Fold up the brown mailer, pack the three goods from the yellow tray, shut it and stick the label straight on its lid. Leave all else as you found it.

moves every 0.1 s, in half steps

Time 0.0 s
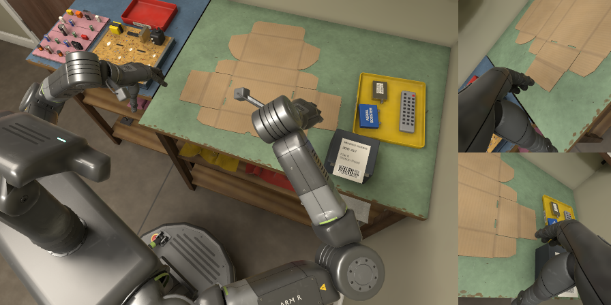C565 R528669342500600500566500575096t515488623i521606624m504606625r487607622l472604602e545653258 L430677380500600500434500425096t515512623i521394624m504394625r487393622l472396602e351675375

R501498498 L501498498
R499492497e501488496 L499492497e498492499
R499476496e499462489 L499478497e492474498
R497458495503500499500e497434482 L497460495503500499500e487450494
R497442495e494418479 L497444495e487438494
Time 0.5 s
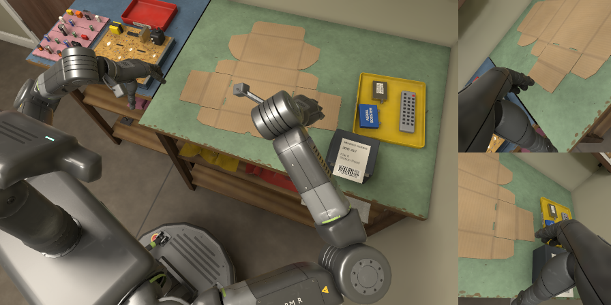C565 R528665342500600500566500575096t515488623i521606624m504606625r487607622l472604602e545647257 L430674380500600500434500425096t515512623i521394624m504394625r487393622l472396602e350670375

R497438495e491416482 L499438496e494436494
R501438498e490420486 L501438498e497438495
R503448499e489430488 L503446499e496444492
R503454499e489438488 L501452498e493448489
R501452498e489436488 L501452498e493446489
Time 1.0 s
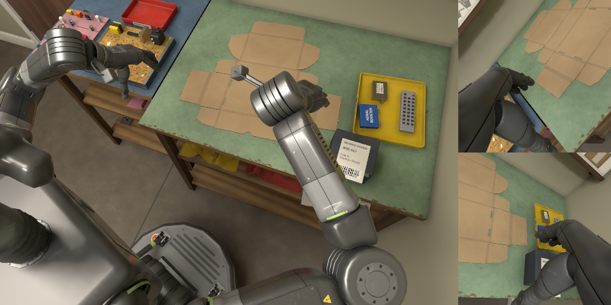C565 R528650341500600501566499575096t515488623i521606624m504606625r487607622l472604602e542629253 L430659379500600500434501425096t515512623i521394624m504394625r487393622l472396602e349656373

R499450497e490434491 L501450498e492444491
R501454498e490438491 L501454498e494448492
R501460498500500500500e492442491 L501458498e494452492
R503470499e492448491 L501468498e491456489
Re495464494 L501482498499500502500e492470491
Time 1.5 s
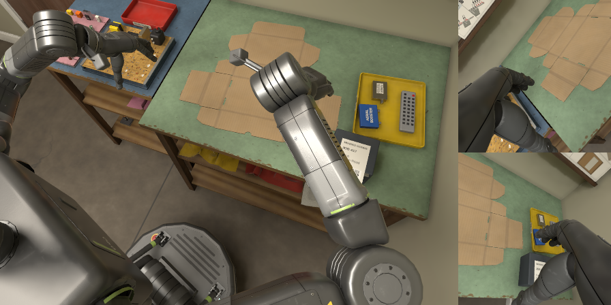C565 R528641342500600500566500575096t515488623i521606624m504606625r487607622l472604602e540614251 L430650380500600500434501425096t515512623i521394624m504394625r487393622l472396602e347644371

R501496498499500502500
hold
R501498498500500500500
hold
hold
L499496497
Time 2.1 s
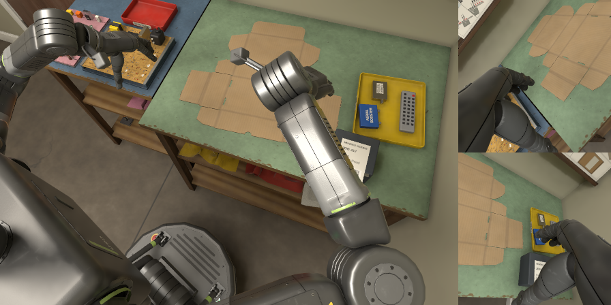C565 R528642342500600500566500575096t515488623i521606624m504606625r487607622l472604602e540612251 L430650380499600500434500425096t515512623i521394624m504394625r487393622l472396602e347642371

R496498499501500503500
R491500501503500505500
R484502505507500513500
R476504509509498518500e501504496
R469506513511498524500e502504492
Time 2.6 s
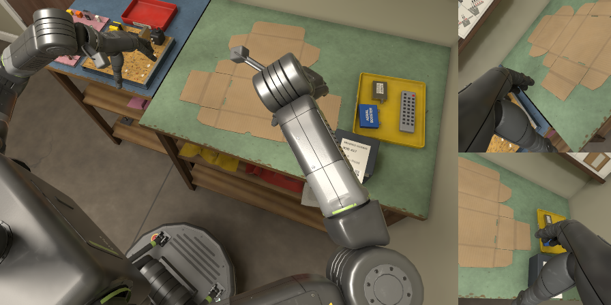C565 R525643344492600504565502576096t515488623i521606624m504606625r487607622l472604602e540613250 L430650380499600500434500425096t515512623i521394624m504394625r487393622l472396602e347642371

R461506517514498530500e502504492
R454506519518500537500e502512492
R447502521520500544500e503514490
R440496523522502551500e503516490
R437486526522504557500e501516490
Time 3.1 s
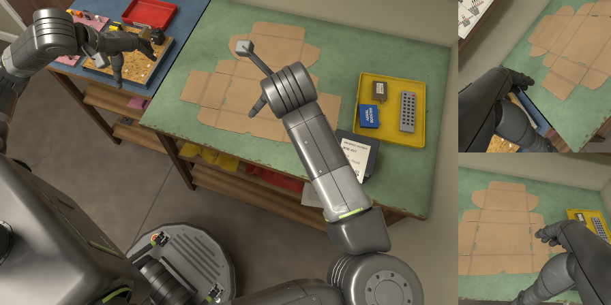C565 R512643350459590518563513577096t515488623i521606624m504606625r487607622l472604602e540615249 L430650380499600500434500425096t515512623i521394624m504394625r487393622l472396602e347642371

R435478526523506566500e502520488
R437466526525508573500e502520486
R442456524525512579500e503524484
R450442524524516585500e503524484
R465428525524520591500e502524482
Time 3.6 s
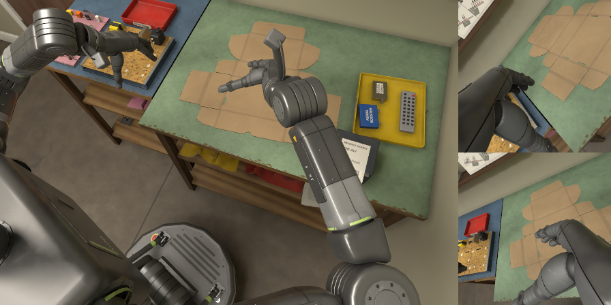C565 R496632357419544538555536576096t515488623i521606624m504606625r487607622l472604602e541620246 L430650380499600500434500425096t515512623i521394624m504394625r487393622l472396602e347642371

R485418522524524596500e502524482
R508410521523526601500e500526479
R533410517521528607500e500528479
R561410513519532613500e499528477
R590420507518538615500e500528475
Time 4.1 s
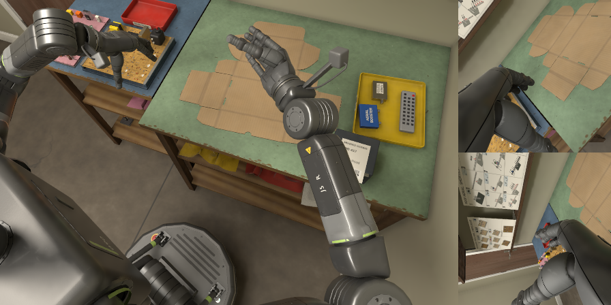C565 R503608363427464558530560574096t515488623i521606624m504606625r487607622l472604602e541626241 L430650380499600500434500425096t515512623i521394624m504394625r487393622l472396602e347642371

R615434501520540617500e499528477
R624452493520538615500e498528480
R612464485522536610500e495528488
R579478481521532601500e492530499
R555500480514532597500e491530508
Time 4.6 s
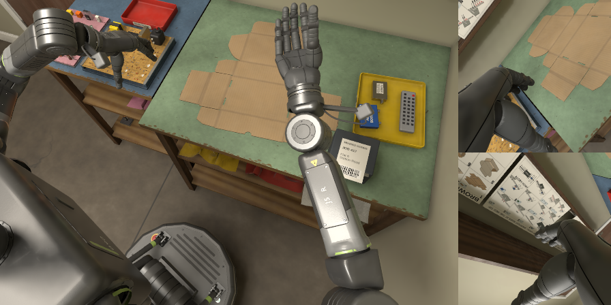C565 R530597361502419559496559581096t515488623i521606624m504606625r487607622l472604602e540632237 L430650380499600500434500425096t515512623i521394624m504394625r487393622l472396602e347642371

R540528479505532592500e490530512
R534558479493534588500e489532513
R527586479482530589500e487534515
R519602487478520596500e484540518
R508602501485508608500e478546522
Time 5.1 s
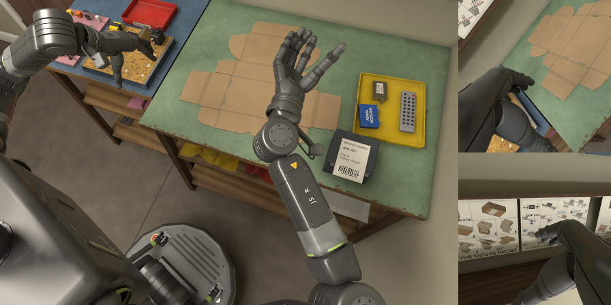C565 R539613357563447557474555579096t515488623i521606624m504606625r487607622l472604602e538640240 L430650380499600500434500425096t515512623i521394624m504394625r487393622l472396602e347642371

R498596514496500620500e472554529
R486590517503498625500e466556527
R474584515504498627500e465558525
R461574511501498622500e464554522
R452566506502498620500e462552520
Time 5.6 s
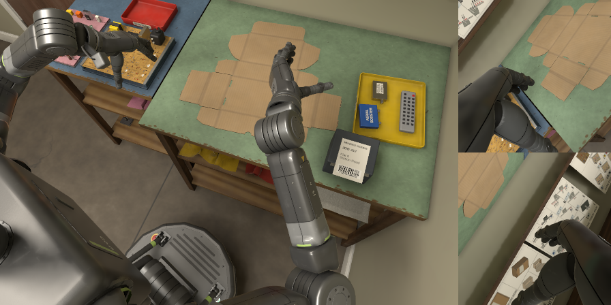C565 R535640361574532559437502578096t515488623i521606624m504606625r487607622l472604602e530653246 L430650380499600500434500425096t515512623i521394624m504394625r487393622l472396602e347642371

R458560493499502617500e463550509
R491562463492516611500e468548490
R537572424481532595500e479542468
R570576392470544576500e487534450
R578572380466548561500e492526445
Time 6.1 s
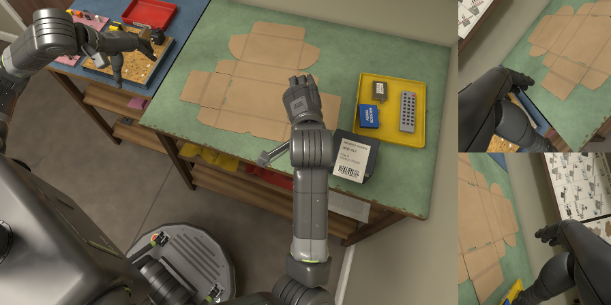C565 R537659346538584539469471591096t515488623i521606624m504606625r487607622l472604602e524664242 L430650380499600500434500425096t515512623i521394624m504394625r487393622l472396602e347642371

R570562379467548552500e495518448
R555554385471544545500e497514451
R544544394473540540500e495510455
R535536404477536535500e496508461
R528528417478532529500e498506468
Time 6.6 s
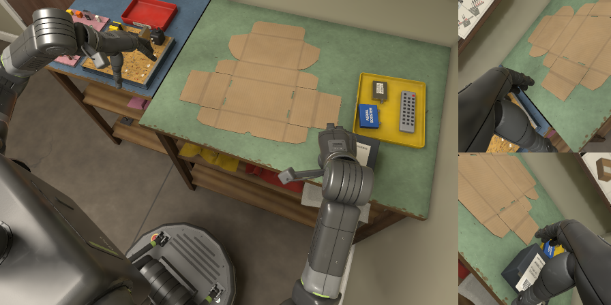C565 R547670322515598513507486599096t515488623i521606624m504606625r487607622l472604602e522668230 L430650380499600500434500425096t515512623i521394624m504394625r487393622l472396602e347642371

R520522429482528524500e498504474
R516516442486522519500e498502479
R510510455489516513500e497502482
R505506470493510508500
R503502484496506505500
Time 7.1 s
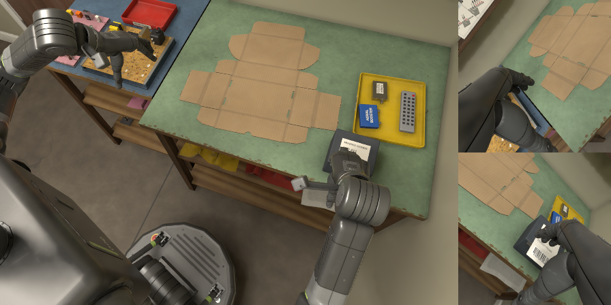C565 R550674309500600501525499597096t515488623i521606624m504606625r487607622l472604602e521669225 L430650379499600500434500425096t515512623i521394624m504394625r487393622l472396602e347642371

hold
hold
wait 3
R501496498
hold
hold
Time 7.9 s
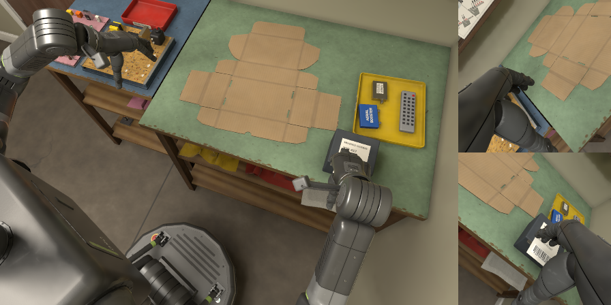C565 R550675308500600500526500597096t515488623i521606624m504606625r487607622l472604602e521669225 L430650379499600500434500425096t515512623i521394624m504394625r487393622l472396602e347642371

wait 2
L504502499
L515510500501504498500e511516497
L529522503499508497500e525536495
L545536504499512496500e539556489
L560552502501516496500e554574481
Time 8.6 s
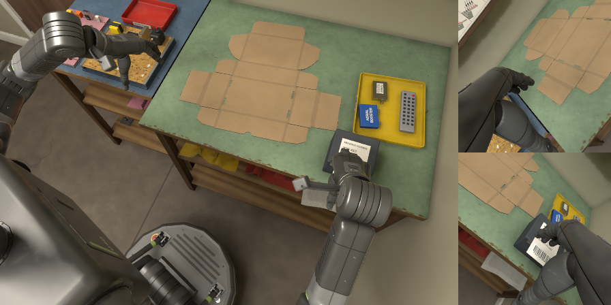C565 R550674308500600500526500597096t515488623i521606624m504606625r487607622l472604602e521669225 L435654380501600500430500428096t515512623i521394624m504394625r487393622l472396602e351648370

L570566499501518496500e564586470
L573578494501518498500e571596455
R499498497 L573586487501516498500e571598443
L569588480502516501500e570592432
L563586474502514501500e563584428
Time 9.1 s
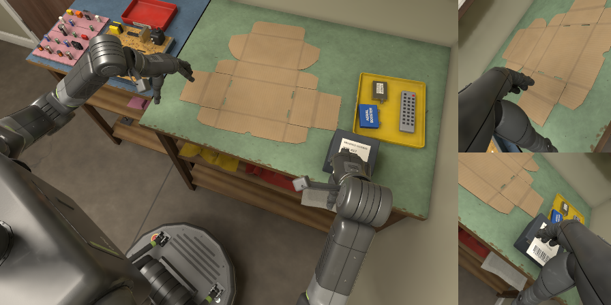C565 R550674308500600500525500597096t515488623i521606624m504606625r487607622l472604602e521669225 L452672378502600499421501439096t515512623i521394624m504394625r487393622l472396602e367669359

L551578470501512503500e554570427
L541566471501510503500e543556436
L529548476501508503500e533538450
L517528485e518522468
L507512492e509510486
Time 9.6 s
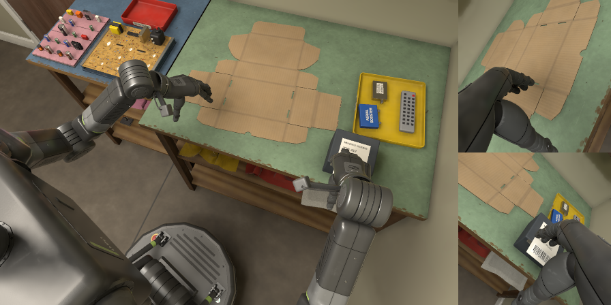C565 R550674308500600500525500597096t515488623i521606624m504606625r487607622l472604602e521669225 L461686373500600500417500445096t515512623i521394624m504394625r487393622l472396602e377681346

Le504504495
hold
hold
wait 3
L496496499
hold
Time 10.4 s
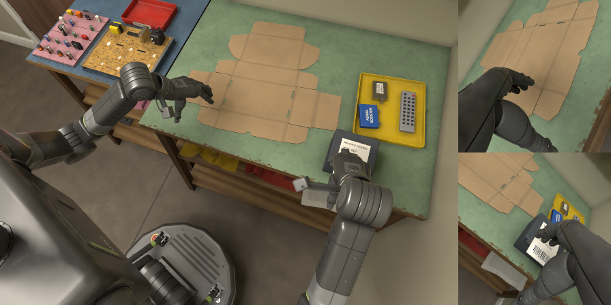C565 R550674308500600500525500597096t515488623i521606624m504606625r487607622l472604602e521669225 L461687372500600500417500445096t515512623i521394624m504394625r487393622l472396602e377682345

hold
hold
hold
Lt517491502i501493497m500497500
Lt548461497i502480490m500484497r499493498l499498499
Lt559431479i504471482m500471491r498479491l496494496
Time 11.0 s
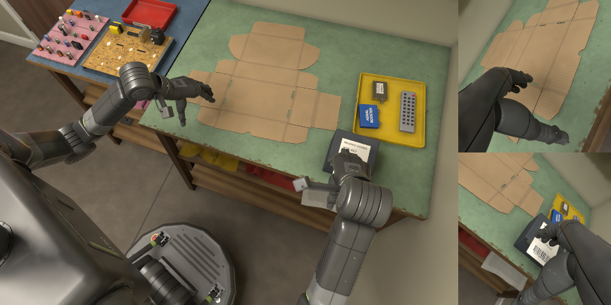C565 R550674308500600500525500597096t515488623i521606624m504606625r487607622l472604602e521669225 L461687372500600500417500445093t549491624i522382619m504383624r487389620l471395602e377682345

Lt537412459i505469476m500463482r497474486l492488490
Lt499421455m500470481r496473481l491486488
Lt482451470m500485488l492487487
Lt481477486m501493493r498490491
Lt489492496i500498497r499496495
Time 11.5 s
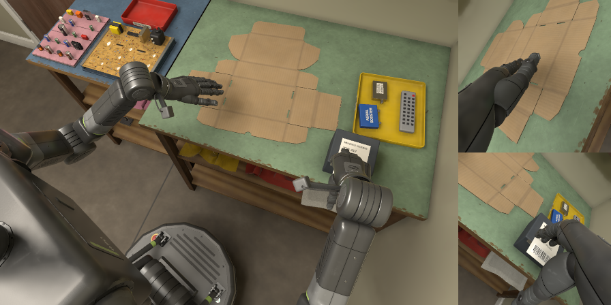C565 R550674308500600500525500597096t515488623i521606624m504606625r487607622l472604602e521669225 L461687372500600500417500445031t560399575i527358599m504348603r483356599l461379588e377682345

Lt493496499i500498497l499498497
Rt517509502i501507497m500503500r500501500 Li500499499
Rt548539497i502520490m500516497r499508497l499502499 Li500497497
Rt559569479i504529482m500529491r498521491l496506496
Rt537588459i505531476m500537482r497526486l492512490 Lt501500500i500499498
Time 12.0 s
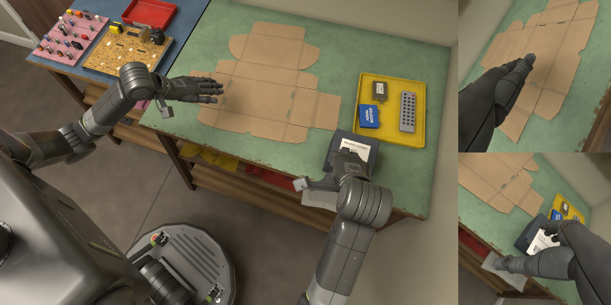C565 R550674308500600500526500597086t562522620i523623616m504623622r487616618l471606601e521669225 L461687372500600500417500445029t555396575i526357598m505346602r482356597l461380589e377682345

Rt499579455m500529481r496526482l491514488
Rt482549470i502509490m501515489r497516486l492513487 Lt499500500
Rt481523487m501507493r498509491 Lt497499500i500499499
Rt489508496i500503497r499505495 Li500499499
Rt493504499m500503496l499502497 Lt499499500i500499498
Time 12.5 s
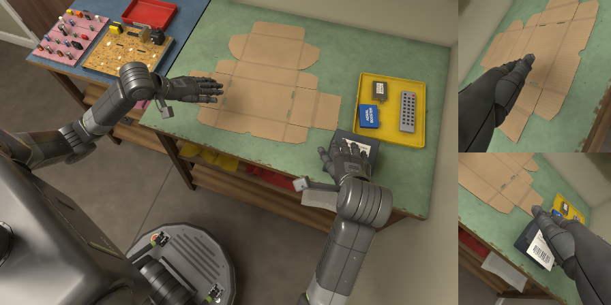C565 R550674308500600500526500597029t559602575i526641601m505651605r482644599l461621588e521669225 L461687372500600500417500445028t554396575i526359600m505346602r482356597l461380589e377682345

Rm500503496e485516522 Lt501500500i501498497
Rt498501500i500501498e467530544
Rt501500500e456538560 L497498501t499500500
R497498501t500500499e455534563 Lt500500499i500499499
Ri500501499e454530565 Lt501500500
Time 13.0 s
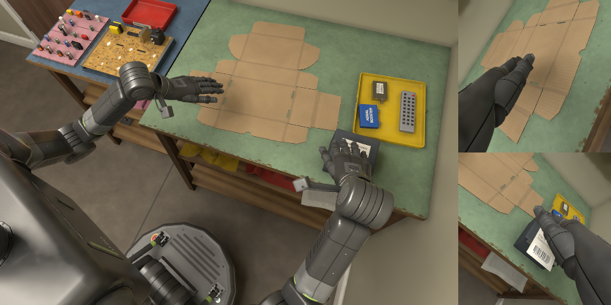C565 R550675308500600501526500597027t556604574i526640601m505651605r482645597l461620589e514675234 L461687372500600500417500445030t554396574i527356597m505346602r482356597l461380589e377682345

Ri500501499e456524568
Ri500501498e464516554
Rt500500501i501502497
hold
L499498497
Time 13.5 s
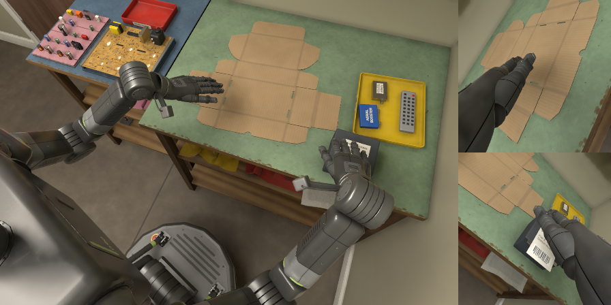C565 R550674308500600500525500597028t556604575i527643597m505651605r482645597l461620589e508678244 L461687372500600500417500445030t556396574i527356597m505346602r482356597l461380589e377682345

Ri500501499
Rt501500500
B500499502
Rt501500500 B503495511
Rt499500500 B508487527
B513478544
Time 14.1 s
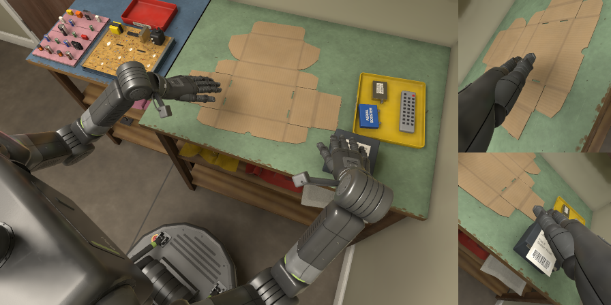C565 R550674312500600500522500597029t556604575i527644597m505651605r482645597l461620589e511678247 L459687373501600500418500442030t556396574i527356597m505346602r482356597l461380589e377682343

Rt499500500 B517471558
B519467566
B520466569
B519467566
B517472557
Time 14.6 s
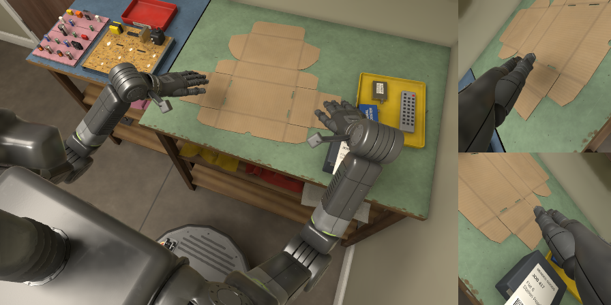C565 R555674336500600500502500600029t555604575i527644597m505651605r482645597l461620588e530678266 L453687377500600500432500427030t556396574i527356597m505346602r482356597l461380589e377682330

B513479543
B507488525
hold
hold
hold
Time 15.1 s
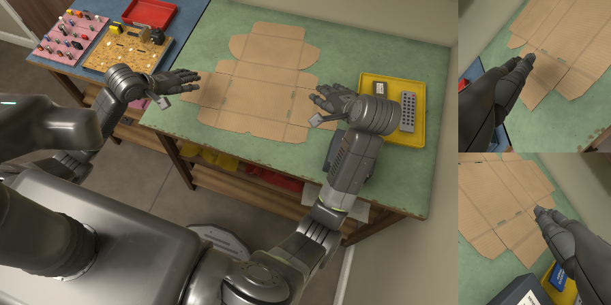C565 R554674349500600500491500600029t555604575i527644597m505651605r482645597l461621588e536678274 L448687379500600500440500420030t556396574i527356597m505346602r482356597l461380589e378682325

hold
hold
hold
hold
hold
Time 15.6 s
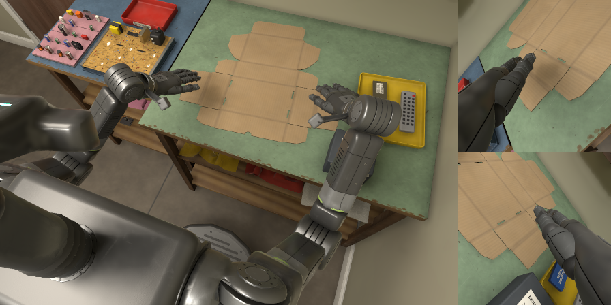C565 R554674349500600500491500600029t555604575i527644597m505651605r482645597l461621588e536678274 L448687379500600500440500420030t556396574i527356597m505346602r482356597l461380589e378682325

R505528525 L508522534
R513560550 L520548569
R518584571 L527568594
R521584574 L528568599
R519582571l500502497 L526566596
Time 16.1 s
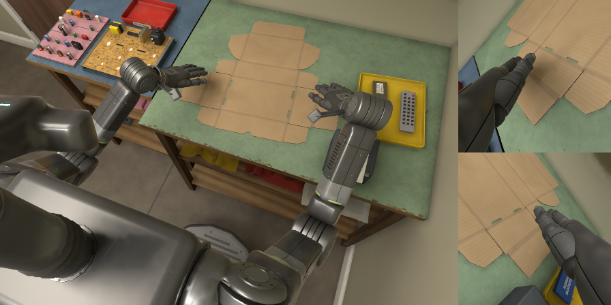C565 R557688360499600499491501600029t555604575i527644597m505651605r482645597l460621588e534678276 L453698394500600499440499420030t556396574i527356597m505346602r482356597l461380589e383680329

R520582569 L524564589
R518582569 L517554558
R517578566 L508542528
R511562543e509484518 L501534504
R505546518l499502497e510494501 L499532497
